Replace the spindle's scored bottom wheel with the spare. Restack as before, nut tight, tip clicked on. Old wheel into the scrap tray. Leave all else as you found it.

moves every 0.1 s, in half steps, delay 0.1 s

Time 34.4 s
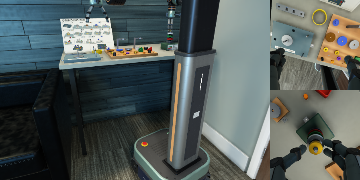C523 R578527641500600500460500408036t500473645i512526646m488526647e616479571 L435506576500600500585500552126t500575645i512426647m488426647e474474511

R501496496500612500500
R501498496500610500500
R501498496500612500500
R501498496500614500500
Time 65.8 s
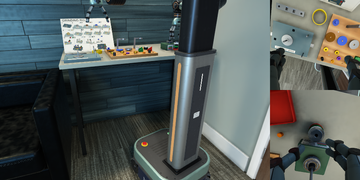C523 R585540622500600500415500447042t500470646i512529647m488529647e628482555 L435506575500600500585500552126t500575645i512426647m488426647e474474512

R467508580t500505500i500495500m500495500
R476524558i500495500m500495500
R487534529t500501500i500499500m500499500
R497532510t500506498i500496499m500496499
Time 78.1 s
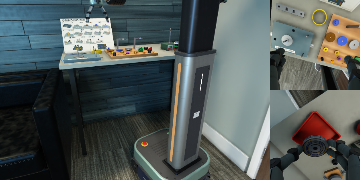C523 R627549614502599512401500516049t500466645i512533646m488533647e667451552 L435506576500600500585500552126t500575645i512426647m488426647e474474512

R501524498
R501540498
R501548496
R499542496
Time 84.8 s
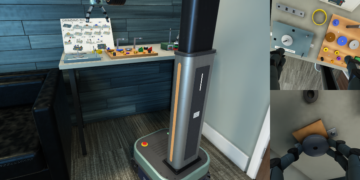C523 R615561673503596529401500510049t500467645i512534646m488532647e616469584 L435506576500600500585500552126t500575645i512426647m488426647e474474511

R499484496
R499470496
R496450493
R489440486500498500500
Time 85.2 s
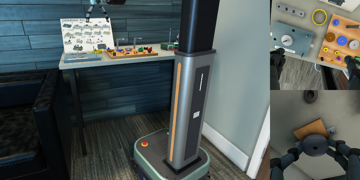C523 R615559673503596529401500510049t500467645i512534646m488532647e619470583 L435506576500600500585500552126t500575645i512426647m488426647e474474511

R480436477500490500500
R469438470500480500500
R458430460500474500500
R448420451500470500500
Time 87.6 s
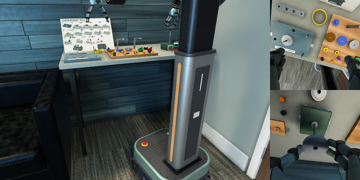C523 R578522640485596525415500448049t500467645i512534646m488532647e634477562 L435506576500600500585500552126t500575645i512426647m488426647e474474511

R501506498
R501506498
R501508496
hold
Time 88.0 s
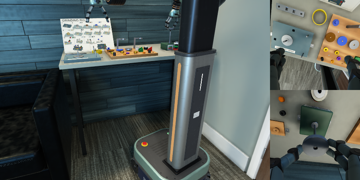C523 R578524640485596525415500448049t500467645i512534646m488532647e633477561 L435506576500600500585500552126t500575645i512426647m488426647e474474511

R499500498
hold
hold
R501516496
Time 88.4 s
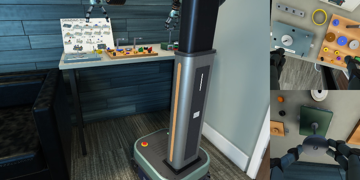C523 R578525640485596525415500448049t500467645i512534646m488532647e633478561 L435506576500600500585500552126t500575645i512426647m488426647e474474511

R501536496
R501554498
R501562498
R501566498
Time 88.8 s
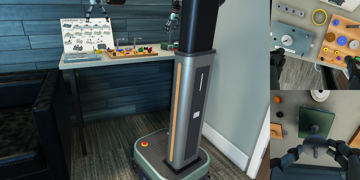C523 R578532640485596525415500448049t500467645i512534646m488532647e630479559 L435506576500600500585500552126t500575645i512426647m488426647e474474511

R499566496
R499556496
R501542498
R501524498
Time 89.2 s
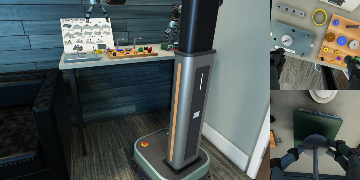C523 R578546640485596525415500448049t500467645i512534646m488532647e625482556 L435506576500600500585500552126t500575645i512426647m488426647e474474511

R501512498
R501508498
R501508498t500513497i500489498m500490498
Rt500504499i500496499m500497499
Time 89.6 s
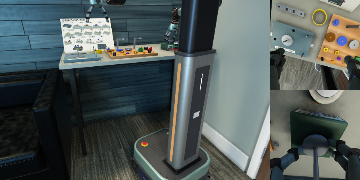C523 R578550640485596525415500448049t500467645i512534646m488532647e624483556 L435506576500600500585500552126t500575645i512426647m488426647e474474511

Rt500499500i500501500m500501500
Rt500498500i500502500m500502500
Rt500497500i500503500m500503500
Rt500496500i500504500m500504500
Rt500493500i500508500m500507500
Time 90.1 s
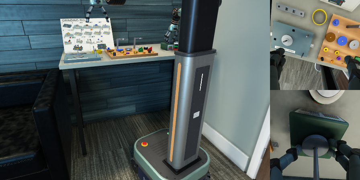C523 R578551640485596525415500448055t500463645i512536646m488535646e623483556 L435506576500600500585500552126t500575645i512426647m488426647e474474511

Ri500508500
Ri500507500
Rt500499500i500505500m500502500
Ri500501500
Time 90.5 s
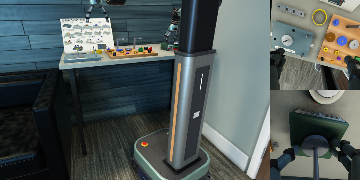C523 R578551640485596525415500448068t500457645i512544646m488541647e623483556 L435506576500600500585500552126t500575645i512426647m488426647e474474511

Ri500499500
Ri500498500
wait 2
R499484498i500498500
R501470496t500504500i500495500m500496500
R514462488t500512500i500488500m500488500
R530460478502498501500t500512500i500488500m500488500
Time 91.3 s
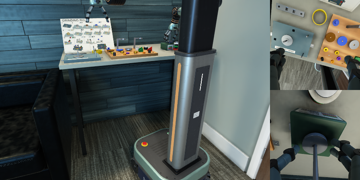C523 R578548640485596525415500448066t500458645i512542646m488540647e624483556 L435506576500600500585500552126t500575645i512426647m488426647e474474511

R554470466t500512500i500488500m500488500
R572484461502500501500t500510500i500489500m500495500
R576500475496500499500t500504500i500495500m500495500
R571512499491500495500t500503500i500495500m500495500
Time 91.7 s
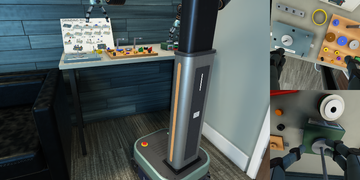C523 R588543634485595526415501447038t500473645i512528646m488527647e640477552 L435506576500600500585500552126t500575645i512426647m488426647e474474511

R567528528483500488500t500502500i500499500m500497500
R560538550477500485500t500508498i500495499m500494499
R554540558476500484500t500502500i500498500m500498500
R550538555477500485500t500499500m500499500
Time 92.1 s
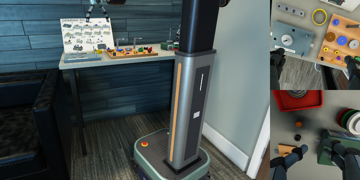C523 R603548639491599515415500447029t500477645i512524646m488523646e641473560 L435506576500600500585500552126t500575645i512426647m488426647e474474512

R542530542483500488500t500497501m500501500
R531522528488500492500m500501500
R517510512
R506500502499500498500
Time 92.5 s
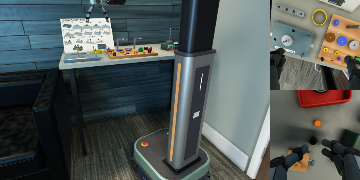C523 R612556649499600500415499447028t500477645i512522646m488522646e629473574 L435506576500600500585500552126t500575645i512426647m488426647e474474511

hold
hold
hold
hold
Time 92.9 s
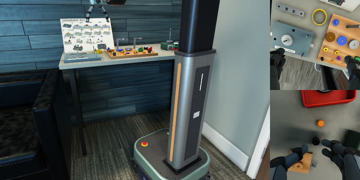C523 R613556649500600500415500447029t500476645i512522646m488522646e627473575 L435506576500600500585500552126t500575645i512426647m488426647e474474511

R499510498
R499522498
R499528498
R498526499
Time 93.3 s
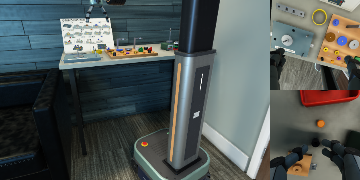C523 R613560649500600500415500447029t500476645i512522646m488522646e626473575 L435506576500600500585500552126t500575645i512426647m488426647e474474511

R499524498
R499518498
R501510496
hold
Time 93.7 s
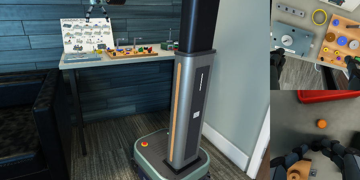C523 R613565649500600500415500447029t500476645i512522646m488522646e622473577 L435506576500600500585500552126t500575645i512426647m488426647e474474511

hold
Rt500504500i500496500m500496500
hold
Rt500505500i500496500m500496500
Rt500504500i500496500m500496500
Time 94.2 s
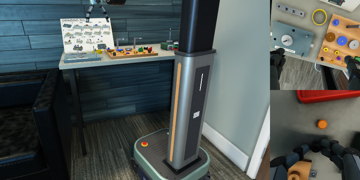C523 R613565649500600500415500447024t500479645i512520646m488520646e621473577 L435506576500600500585500552126t500575645i512426647m488426647e474474511

Rt500504500i500496500m500496500
Rt500504500i500496500m500496500
Rt500504500i500496500m500496500
Rt500499500i500495500m500495500
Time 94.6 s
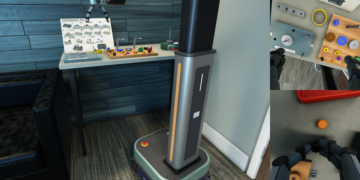C523 R613565649500600500415500447015t500484645i512516646m488516646e621473577 L435506576500600500585500552126t500575645i512426647m488426647e474474511

Rt500502499i500498499m500498499
Rt500508497i500496498m500496498
Rt500514495i500494497m500494497
Rt500514495i500492497m500492497
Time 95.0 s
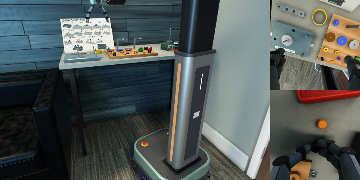C523 R613565649500600500415500447012t500485645i512514646m488514646e621473577 L435506576500600500585500552126t500575645i512426647m488426647e474474511

Ri500491497m500491497
R499496498i500490496m500490496
hold
Rt500511495
hold
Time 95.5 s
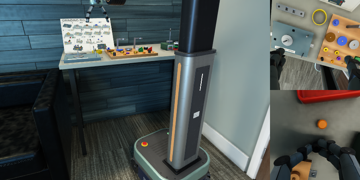C523 R613565649500600500415500447010t500486645i512514646m488514646e621473577 L435506576500600500585500552126t500575645i512426647m488426647e474474511

hold
R501490498
R499478498
R497460495
R490440493
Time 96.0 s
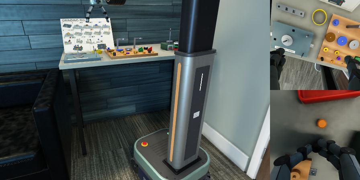C523 R613563650500600500415500447010t500486645i512514646m488514646e623473577 L435506576500600500585500552126t500575645i512426647m488426647e474474511

R474426490504502501500
R458418485507502504500
R447414482509500505500
R443416483507500504500
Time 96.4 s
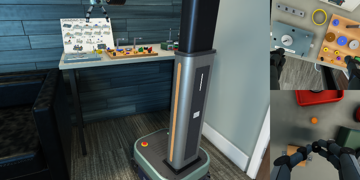C523 R608549648499600503415500448010t500486645i512514646m488514646e631473571 L435506576500600500585500552126t500575645i512426647m488426647e474474511

R441418482507500506500
R441418482507500506500
R441420480507500504500
R439424482
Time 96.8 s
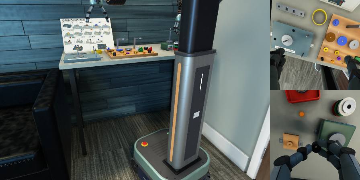C523 R595532645495600508415500448010t500486645i512514646m488514646e635473569 L435506576500600500585500552126t500575645i512426647m488426647e474474511

R434438482494500498500
R434458482484500491500
R450480487484500491500
R469498493489500495500
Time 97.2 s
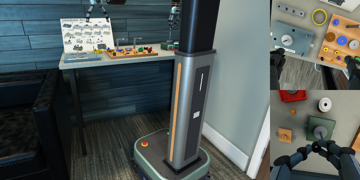C523 R582519641497600505415501448010t500486645i512514646m488514646e624476571 L435506576500600500585500552126t500575645i512426647m488426647e474474511

R489504495495498496500
hold
R504498495500500500500
R503498497
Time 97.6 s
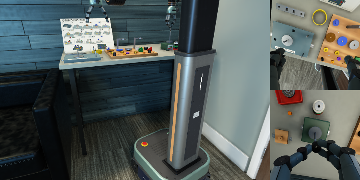C523 R578519640500600500415501447010t500486645i512514646m488514646e617477573 L434506576500600500585500552126t500575645i512426647m488426647e474474511

hold
R500502500
R501504498
R501506496
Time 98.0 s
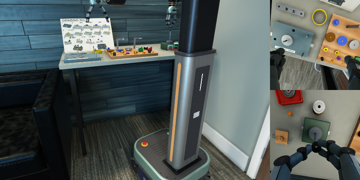C523 R578519640500600500415500447010t500486645i512514646m488514646e617477573 L435506576500600500585500552126t500575645i512426647m488426647e474474511

R503506497
R503508497
R501508496
R499508498
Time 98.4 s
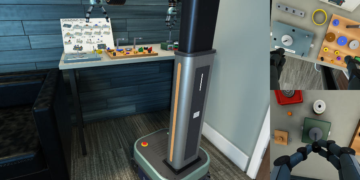C523 R578521640500600500415500447010t500486645i512514646m488514646e617478572 L435506576500600500585500552126t500575645i512426647m488426647e474474511

R499506498
hold
R501500496
hold
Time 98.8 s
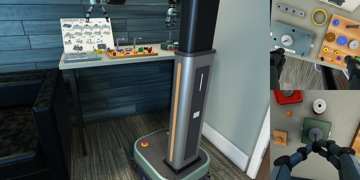C523 R578523640500600500415500447010t500486645i512514646m488514646e617478572 L435506576500600500585500552126t500575645i512426647m488426647e474474511

hold
R499514498
R499532498
R501546496
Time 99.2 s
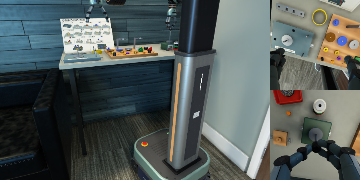C523 R578524640500600500415500447010t500486645i512514646m488514646e617478571 L435506576500600500585500552126t500575645i512426647m488426647e474474511

R501556496
R501560498
R501560498
R501550498
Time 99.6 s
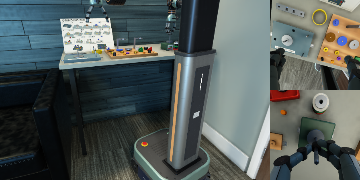C523 R578536640500600500415500447010t500486645i512514646m488514646e614480569 L435506576500600500585500552126t500575645i512426647m488426647e474474511

R499538496
R499524496
R501514498
R501508498
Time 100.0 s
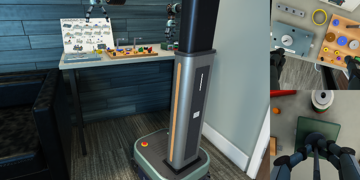C523 R578545640500600500415500447010t500486645i512514646m488514646e612481568 L435506576500600500585500552126t500575645i512426647m488426647e474474511

R501506498t500509497i500493498m500493498
Rt500503499i500498499m500498499
Rt500499500i500501500m500501500
Rt500498500i500502500m500502500
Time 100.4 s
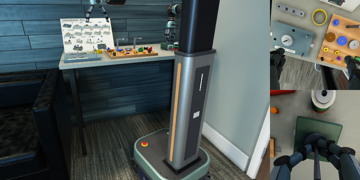C523 R578547640500600500415500447011t500486645i512514646m488514646e611481568 L435506576500600500585500552126t500575645i512426647m488426647e474474511

Rt500497500i500503500m500503500
Rt500496500i500504500m500504500
Rt500494500i500506500m500506500
Rt500495500
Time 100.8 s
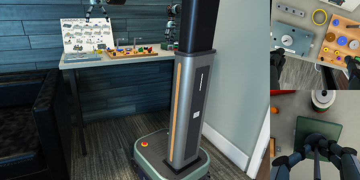C523 R578547640500600500415500447018t500482645i512517646m488517646e611481568 L435506576500600500585500552126t500575645i512426647m488426647e474474511

hold
Rt500498500
hold
hold
R499486496
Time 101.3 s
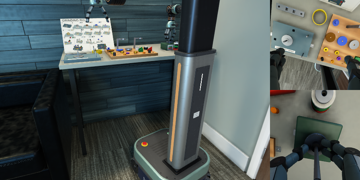C523 R578547640500600500415500447028t500477645i512522646m488522646e611481568 L435506576500600500585500552126t500575645i512426647m488426647e474474511

R502472494t500495500i500505500m500504500
R505464483t500487500i500513500m500513500
R512464466t500482500i500519500m500519500
R522476442i500515500
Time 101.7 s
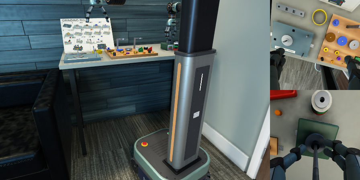C523 R579542638500600500415500447043t500469646i512530646m488529647e614481567 L435506576500600500585500552126t500575645i512426647m488426647e474474511

R530490421m500509500
R533500412
R530504415
R523514438t500499500
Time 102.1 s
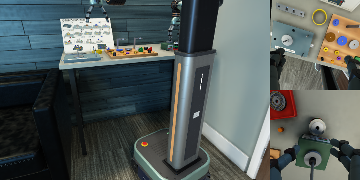C523 R585540622500600501415501447066t500458646i512541646m488541647e626482556 L435506576500600500585500552126t500575645i512426647m488426647e474474511

R513522462
R505518483
hold
hold
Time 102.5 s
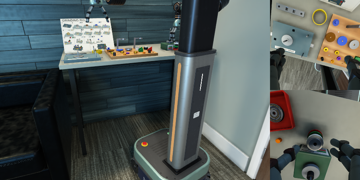C523 R587544615500600500415500447066t500458646i512541646m488541647e632482549 L435506576500600500585500552126t500575645i512426647m488426647e474474512

hold
R501516498
R500536500
R500554500
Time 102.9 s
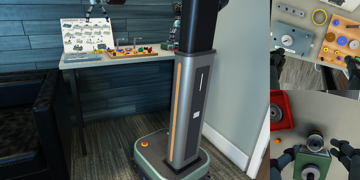C523 R588546615500600500415500447067t500458646i512541646m488541647e631482549 L435506576500600500585500552126t500575645i512426647m488426647e474474511

R500564500
R501560498
R499550496
R499536498
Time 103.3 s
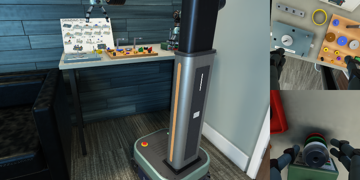C523 R588559616500600500415500447067t500458646i512541646m488541647e626484548 L435506576500600500585500552126t500575645i512426647m488426647e474474511

R501522498
R501510498
hold
hold
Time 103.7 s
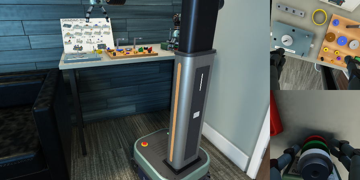C523 R587564616500600500415500447067t500458646i512541646m488541647e623485547 L435506576500600500585500552126t500575645i512426647m488426647e474474511

Rt500504500i500496500m500496500
Rt500505500i500495500m500495500
Rt500505500i500495500m500495500
Rt500505500i500495500m500495500
Rt500505500i500495500m500495500
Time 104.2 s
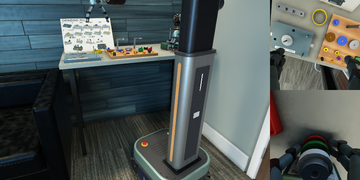C523 R587564616500600500415500447057t500462646i512537646m488537647e623485547 L435506576500600500585500552126t500575645i512426647m488426647e474474511

Rt500505500i500495500m500495500
Rt500505500i500495500m500495500
Rt500501500i500495500m500495500
Ri500501500m500495500
Rt500507498i500496499m500496499
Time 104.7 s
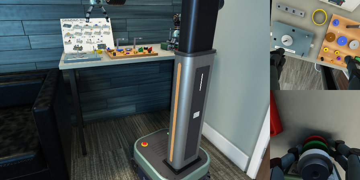C523 R587564616500600500415500447048t500466646i512532647m488531647e623485547 L435506576500600500585500552126t500575645i512426647m488426647e474474511

Rt500515496i500491498m500492498
Rt500520495i500486497m500488497
Rm500487497
Ri500486497m500486497
hold
